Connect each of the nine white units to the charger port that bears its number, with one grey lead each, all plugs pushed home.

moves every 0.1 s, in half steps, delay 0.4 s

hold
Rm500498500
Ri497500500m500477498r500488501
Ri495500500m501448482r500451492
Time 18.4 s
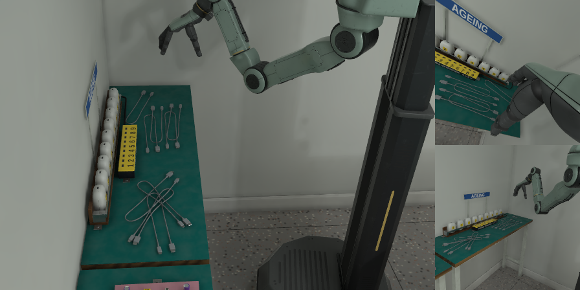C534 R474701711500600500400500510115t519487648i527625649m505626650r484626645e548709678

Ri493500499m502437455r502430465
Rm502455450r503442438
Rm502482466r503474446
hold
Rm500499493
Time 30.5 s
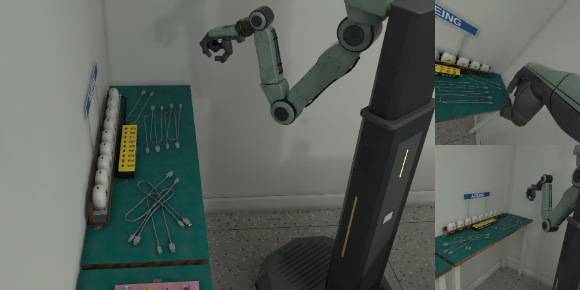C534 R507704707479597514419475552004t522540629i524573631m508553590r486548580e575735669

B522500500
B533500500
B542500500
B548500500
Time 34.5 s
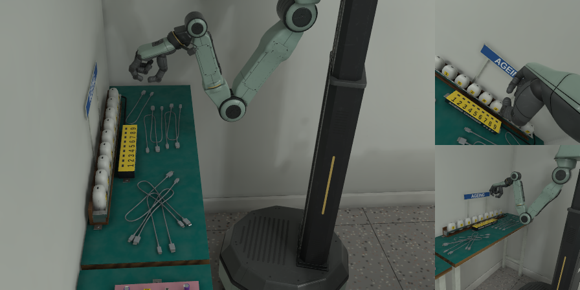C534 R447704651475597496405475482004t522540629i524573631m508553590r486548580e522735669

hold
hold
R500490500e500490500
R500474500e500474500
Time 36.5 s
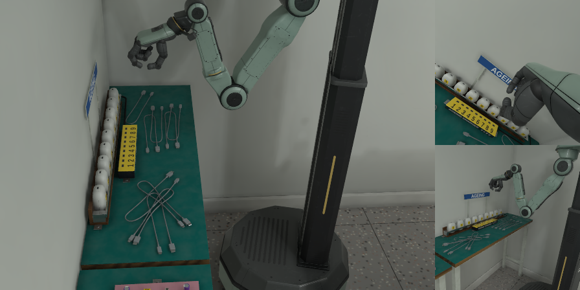C534 R447691651476597496404476489004t522540629i524573631m508553590r486548580e522721668

R493580580497550492500
R495582577497548494500t500498500i499501500
R495584577497548494500t500497500i499502500
R495584577497546494500
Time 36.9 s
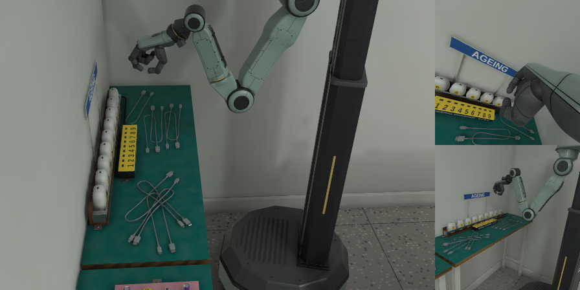C534 R446706668482598501407482532004t522540629i524573631m508553590r486548580e531726670

R492584576497546494500
R492586574497546494500
R494588574497544494500
R494588574497544494500
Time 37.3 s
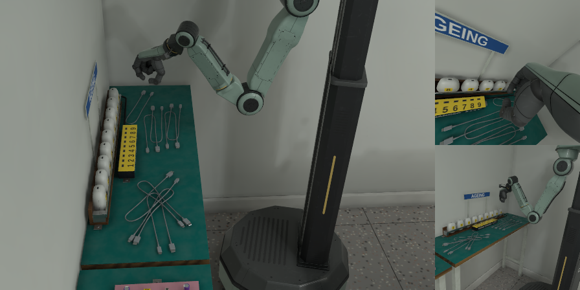C534 R445722683486599503421488560007t522537629i524575631m508553590r486548580e540730674

R494588572495546495500
R493590570495548495500
R495592567497550494500
R494588559497548494500
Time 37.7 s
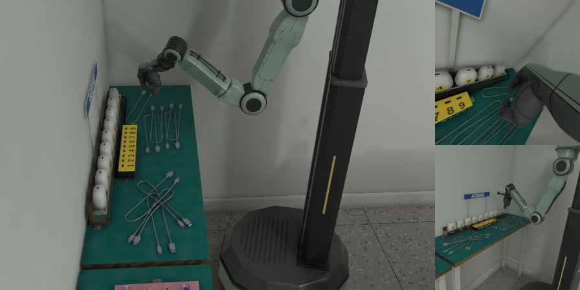C534 R443744701493600503449494586008t522537629i523575631m508553590r486548580e542731677

R497564539497536494500
R499536518499524496500
R499518508500514500500
R499508504500506500500
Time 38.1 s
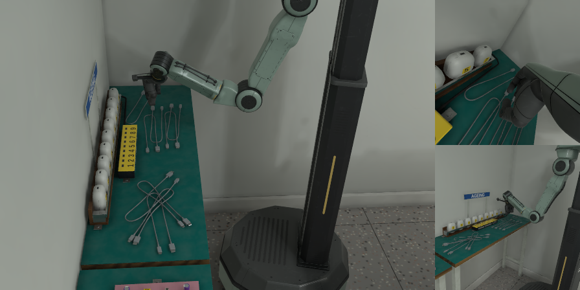C534 R443762714498600501479499598008t522537629i523575631m508553590r486548580e537729680

R500504502
hold
R500502500
hold
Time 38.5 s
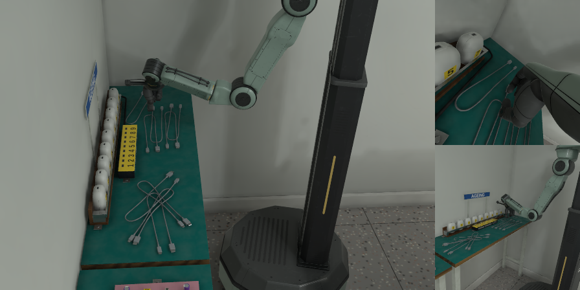C534 R442767717500600500491500600008t522537629i523575631m508553590r486548580e534728681

hold
hold
R502504500499500510500
R504510499497500521500
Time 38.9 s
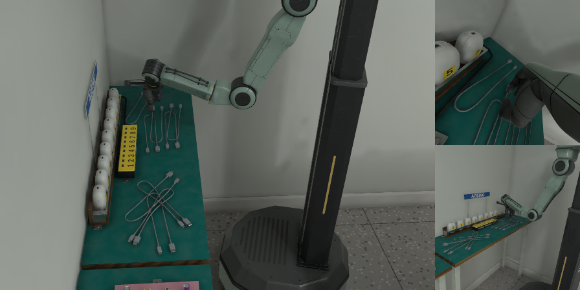C534 R442768717500600500491500600008t522537629i523575631m508553590r486548580e534728681

R506520499497500523500
R506528499499498520500
R502532500500498512500
R498532500
R498524498
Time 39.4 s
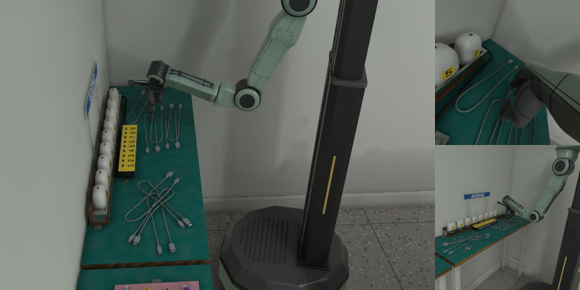C534 R443771716486599499491500600008t522537629i523575631m508553590r486548580e540730681

R498514498
R502514500
Rt500504500i500497500
Rt500506500i501496501
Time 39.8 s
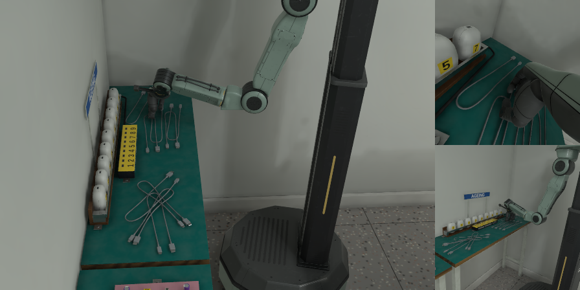C534 R442776717482598499490499600008t522537629i524575630m508553590r486548580e544731681

hold
R501514496496500499500i501496500
R501514496t500502500i500495500
R501514496t500502500
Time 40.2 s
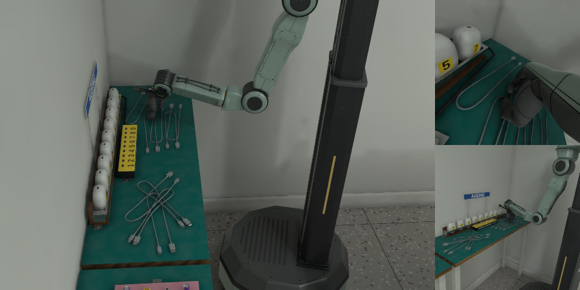C534 R442776717482598500490498600004t522540629i524574630m508553590r486548580e544732681

R502512498t500503500i500496501
R502506502t500503500i500496501
hold
Rt500503501i501495500
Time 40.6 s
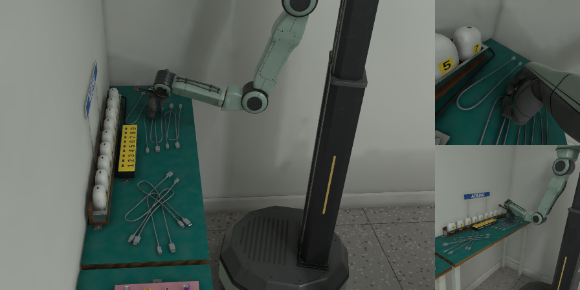C534 R442777716482598499490499600000t522544628i525567630m508553590r486548580e545732681

Rt500503500i501495499
R500506500t500504500
Rt500502499i500497498
Rt500507496i501492495m500500497r500501497
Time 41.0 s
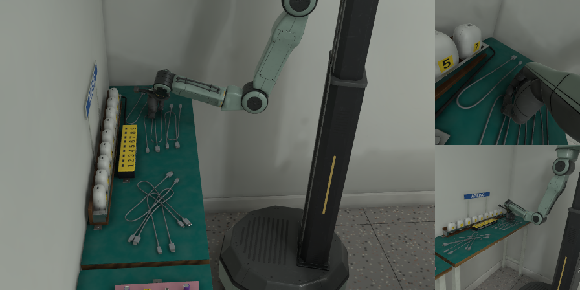C534 R442776716482598498490500600000t523547629i525563631m508553590r486548580e545732681

Rt501512493i502487492m500500496r500500496
Rt502514492i503486491
R500502500m500500496r500500497
R500498500m500500496r500500497
R501492504m500500496r500500497
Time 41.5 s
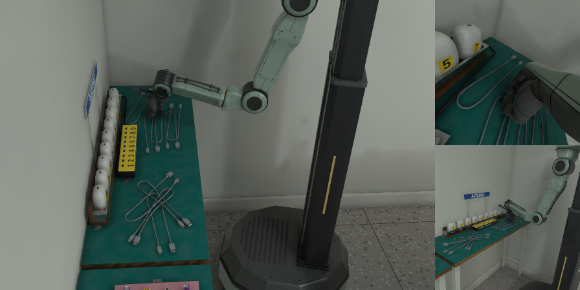C534 R442777716482598498490500600000t523547628i525562631m508553588r486549578e544732681

R500488514502500500500m500500496r500501497
R497486523504500501500t501510495i502490493m500500496r500501497
R496484529506498501500t500506497i501493496m500500497r500501497
R496486531506498501500m500500497r500501497
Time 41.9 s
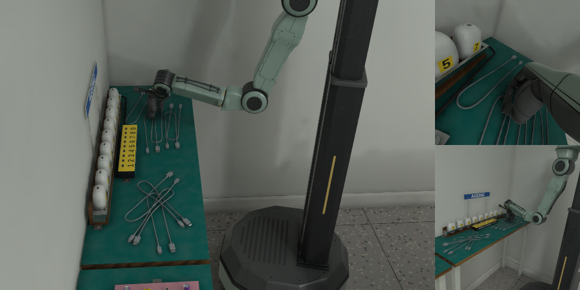C534 R442776717483598498490500600000t523547628i525562631m508553582r487548573e544732681

R498490527504500501500m500501497
R498494516504500501500r500501498
R499498506r500502499
hold
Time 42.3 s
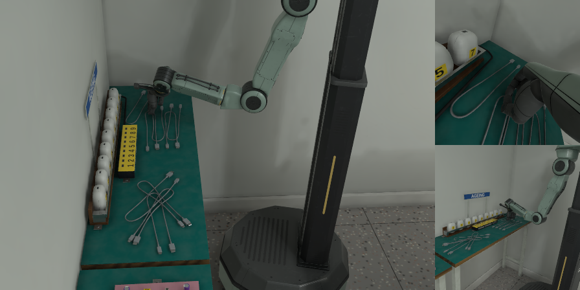C534 R441773723482598502489496599000t523547628i525562631m508553578r486550569e544731682

R500500500
hold
R499498510502500500500
R496496531506498501500
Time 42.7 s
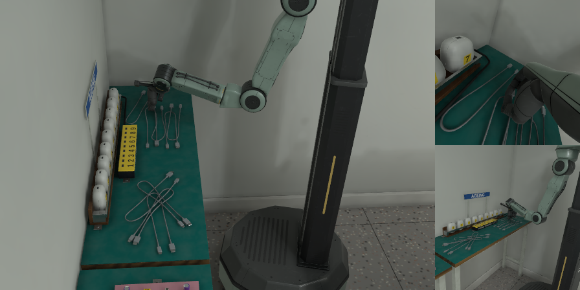C534 R441772725481598503489494599000t523547628i525562631m508554576r486552567e544731682

R492494560514498502500
R492492588523496505500
R490490604527494506500t501507496
R491488608529494506500t501509495i502491494
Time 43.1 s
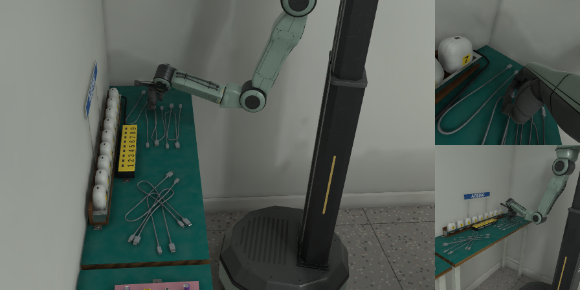C534 R441772728481598506489492599000t523547628i525562631m508554576r486552567e543731683

R489468598529496506500t501510495i502490494
R493436578527496506500t501512494i502488493
R494412561527494506500t502513493i503487491
R495400553527494506500t501515492i502486490
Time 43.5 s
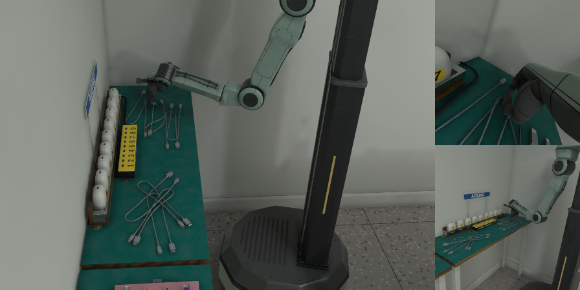C534 R438768754477594525485471595000t523547628i525562631m508554576r486552567e543731687

R495400549525496507500i502485490
R495400549523496505500t501513493i502487491
R497402539519496503500t501514492i502486490
R499400518513496504500t501513493
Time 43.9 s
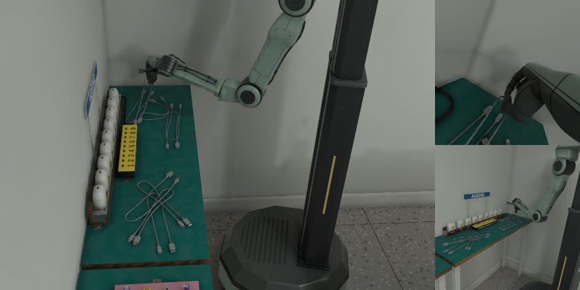C534 R436748768471586542483452586000t523548629i526562631m508554576r486552567e542730690

R501408482507494505500t501512494i502488492
R508424438503494504500t500507496i501492494r500500499
R512436410501496504500
R513442401496496503500t501509495i502490493
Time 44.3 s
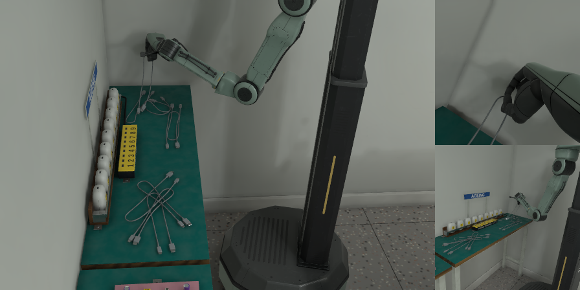C534 R436726774467580551482442579000t523548629i526562632m508554576r486552567e539729693

R510456412496496501500t500511494i501489492
R505470437496498501500t500512493i501487491r500500501
R503484463t500514492i501486490
R502494486498500500500t500515491i501485489
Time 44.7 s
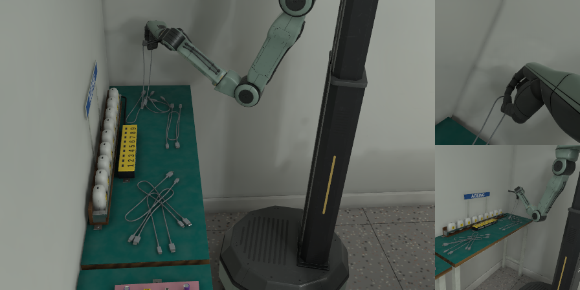C534 R438711755463579549480442579000t524548629i527562631m508554576r486552567e540730688

Rt501513493i502486491
Rt500509496i501490494r500500499
Rt500507497i501492495
Rt501507496
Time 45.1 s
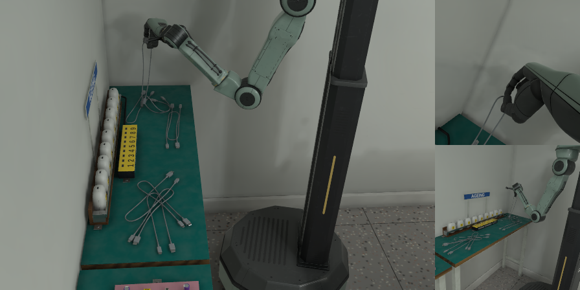C534 R439708748462580547480443580000t523548629i526562631m508554576r486552567e540730685

hold
Rr500500501
hold
hold
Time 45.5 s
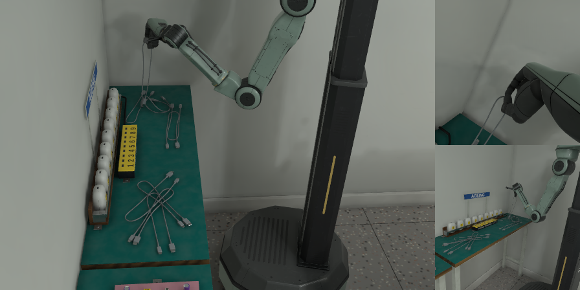C534 R439708748462580547480443580000t522548629i525562632m508554576r486552567e540730685

hold
hold
hold
hold
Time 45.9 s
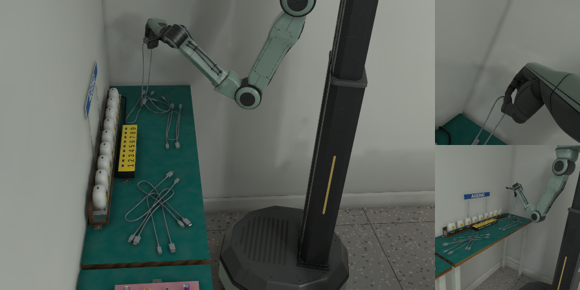C534 R439708748462580547480443580000t522547629i525562632m508554576r486552567e540730685

hold
R502480488498498500500
R505460475498496500500
R509460462498496500500
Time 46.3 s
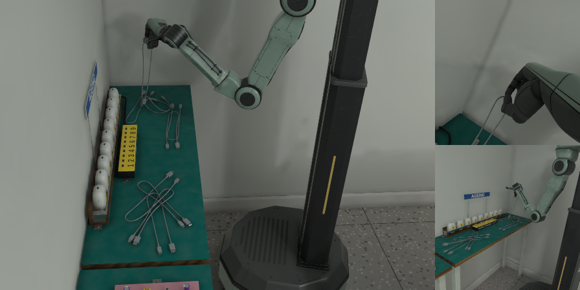C534 R439708748462580547480443580000t522547629i525562632m508554576r486552568e540730685

R513470450498496500500
R515484435498494500500i502491494
R518496423498492498500t501509495i502490493
R520500410496492499500t501511494i502489492
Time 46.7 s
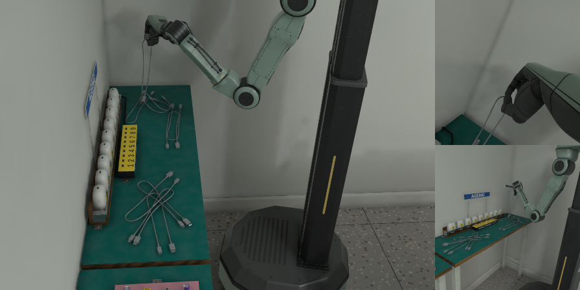C534 R440701741461580545478444580000t522547629i525562632m508554576r486552568e538729684

R524500398494492499500t502512493i503487491
R526500383494490499500t501514492i502486490
R529502373496488499500t500515491i501485489
R530502367496486501500
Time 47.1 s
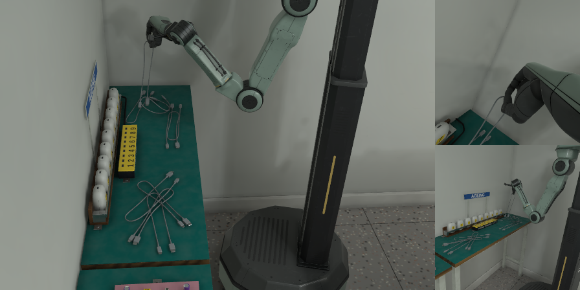C534 R444700723458581541474446580000t524548629i527562632m508554576r486552568e541731679

R530502367496486501500
R530502367496486499500
R530500367496486501500
R530500367496488501500
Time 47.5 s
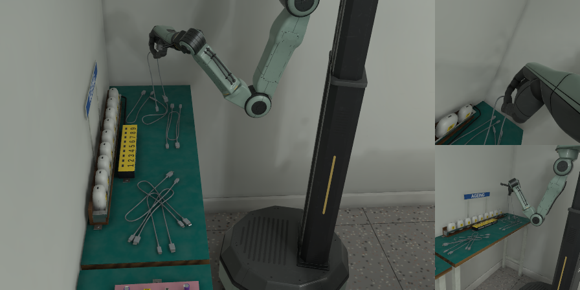C534 R450700698455582536468448579000t523548629i525562632m508554576r486552568e547732671

R530502369496488499500
R527502377494490497500
R523500390493494495500
R519500403495494493500
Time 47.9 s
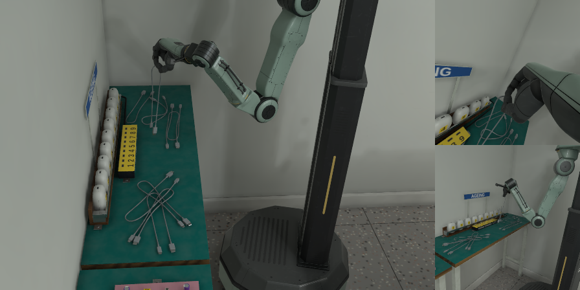C534 R457700664451582529460449576000t523548629i525562632m508554576r486552568e550732663

R517502415495496495500
R515506431495498495500
R512512444495498495500
R508520458
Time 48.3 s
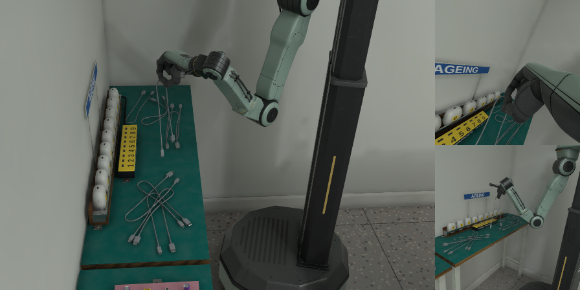C534 R462700643451584524455452575000t523548629i525562632m508554576r486552568e549729652

R505530475498498498500
R497540505497498496500t502513493i503486491
R487548536495500495500t501508495i502490493r500500499
R473552568491504493500t501507496i502492494
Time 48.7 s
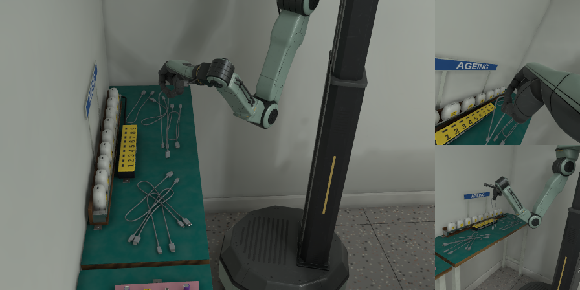C534 R465704629453586522453455576000t523548629i525562632m508554576r486552568e548727646

R466554591488508489500i502491494
R463556598486510486500
R463560598486512484500t500509495i501490493r500500501
R465564596485516482500t501511494i502489492
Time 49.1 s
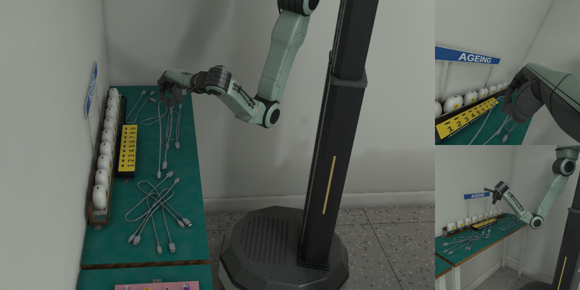C534 R461715640458589518452461579000t523548629i526562632m508554576r486552567e551730654

R465568594485516480500t501512493i502487491
R466572590485514482500t502514492i503486490
R468576587488514486500t502515491i503485489
R469582581490510487500
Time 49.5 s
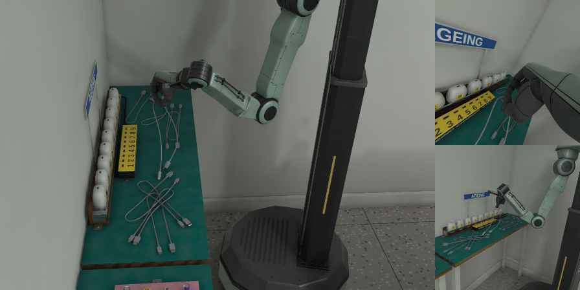C534 R455727658470595512456475586000t523548629i525562632m508554576r486552567e549732663

R472588577491508491500
R474590574493506495500
R475592570495504497500
R478588560496502499500
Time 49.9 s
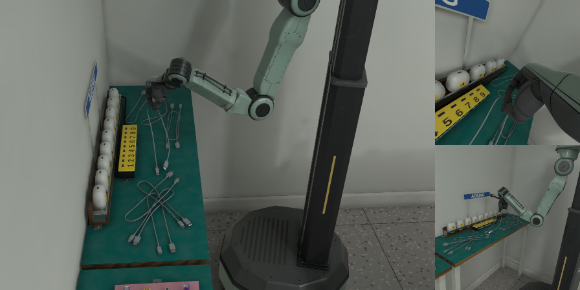C534 R448745677484599504462490592000t523548629i526562631m508554576r486552568e546732670

R481576551496502499500
R485556538
R489538524t501514492i502485490
R495518511500500502500t500509494i501491493m500499503r500498502
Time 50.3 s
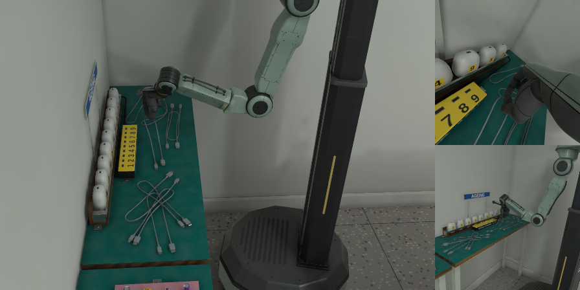C534 R443765692488599499465496594000t523548629i526562631m508554576r486552568e547732675

Rt499499498i499502497m500499507r500497508
R500500500t500492500i499510499m500499512r500498507
Rt500491501i499511500m500500510r500498508
Rt500493501r500499506
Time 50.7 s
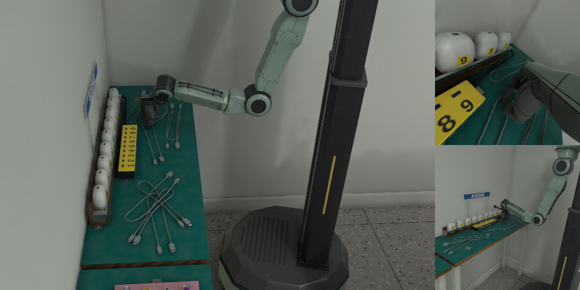C534 R440775698488599498466498594000t523548629i525562631m508553576r486552568e547732677

Ri500503500m500500503
hold
R500498500
R500492500
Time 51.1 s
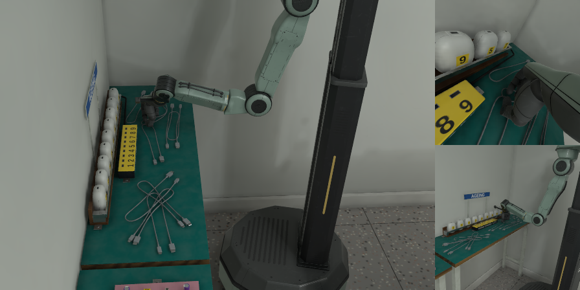C534 R440775698488599498466498594004t522540629i524573631m508553588r487548578e547732677

R500482500
R500472500
R500468500
R500480500
R500494500
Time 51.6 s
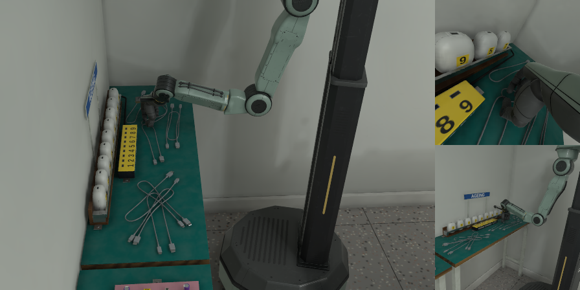C534 R440773698488599498466498594005t522539629i524574630m508552590r487548580e547732677

hold
hold
R501492496498490500500
R505484489496478503500
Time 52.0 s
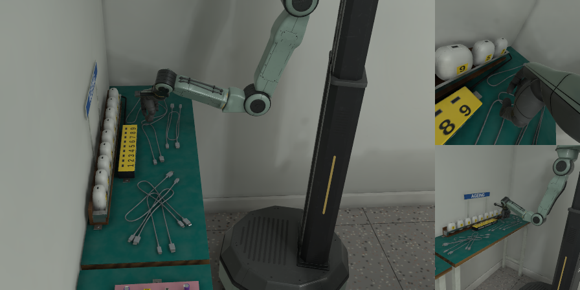C534 R440768698488599498466498594005t522539629i524574630m508552590r487548580e546732677

R512480470495464505500
R519480451493452505500
R524484440493446505500
R527490434491446505500
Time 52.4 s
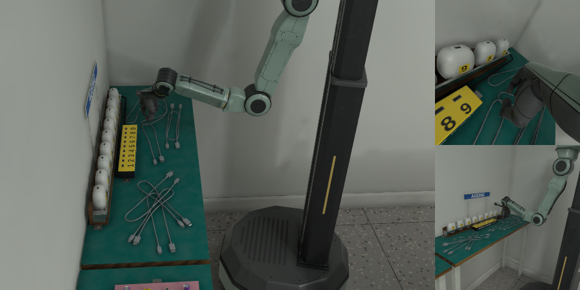C534 R441766697487599496458499591005t522539629i524574630m508552590r487548580e548733677

R527494430489446506500
R526496426489446508500
R528500423491446507500
R528502423491446505500
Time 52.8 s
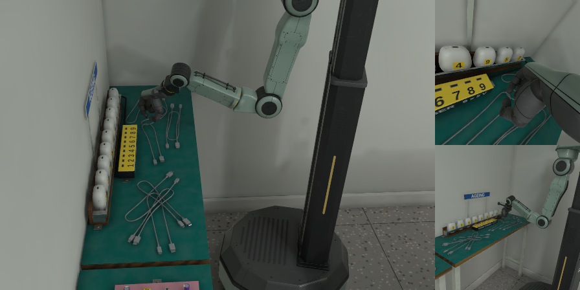C534 R446763683487598485427501568005t522539629i524574630m508552590r487548580e560735678

R526506424489446506500
R524512426489444506500
R522518428489444506500
R519522435491448505500
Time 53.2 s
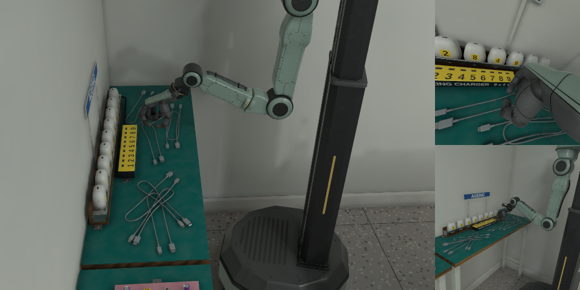C534 R452762666491596475405500532005t522539629i524574630m508552590r487548580e568736678

R512522456492462503500
R507518475494478501500
R502512488496488501500
R501508494496492501500
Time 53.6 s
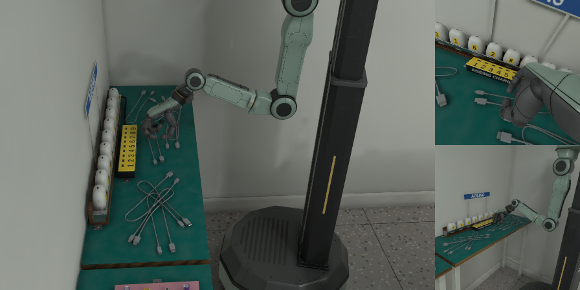C534 R457766650499594467400496491005t522539629i524574630m508552590r487548580e570736678

hold
hold
hold
hold
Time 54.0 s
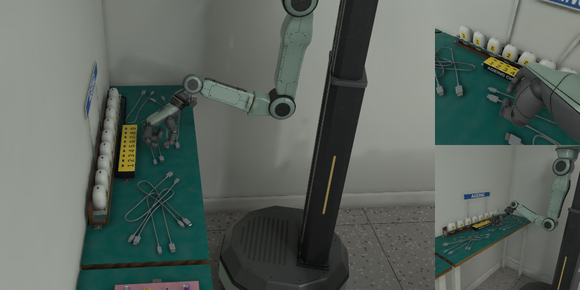C534 R458768646503593464402495479005t522539629i524574630m508552590r487548580e569736678

hold
R501508496502498500500
R501516492
R501522492500498500500
R501524496
R501524496
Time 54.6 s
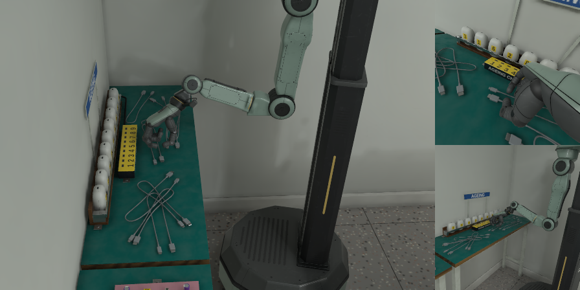C534 R458769646503593464403495478005t522539629i524574630m508552590r487548580e569736678

R501522494
R499518494
R499512496
R500508498
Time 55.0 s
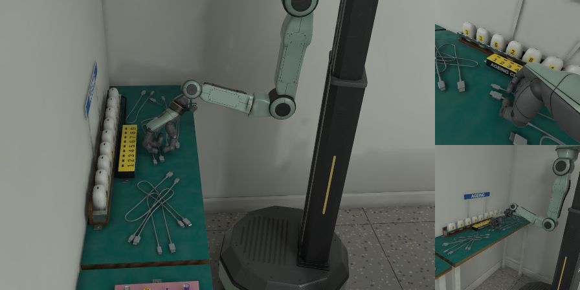C534 R459774644504593464403495477005t522539629i524574630m508552590r487548580e570736678

hold
Rt500500501
Rt499501502
R500506498
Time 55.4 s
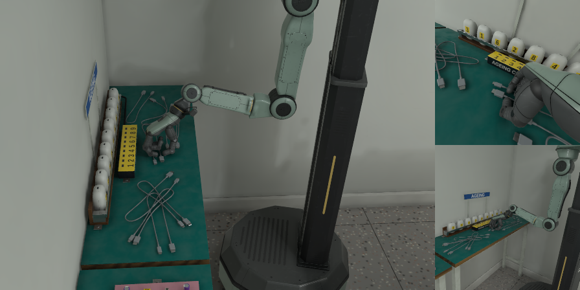C534 R459776644503593464403495477004t523539628i524574630m508552590r487548580e570736678

R500504498
R500500498
hold
R500504500t500500501
Rt500501500i499499500
